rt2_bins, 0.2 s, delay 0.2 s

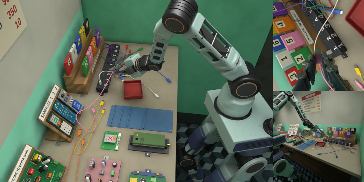R 463 -394 149, 57 -57 -59, -40 44 -81, 15. Base. Camera 547 647 1044, -13 -69 -71, -98 18 0

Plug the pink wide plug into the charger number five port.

0 125 90 123 178 103 106 255 128 128 128
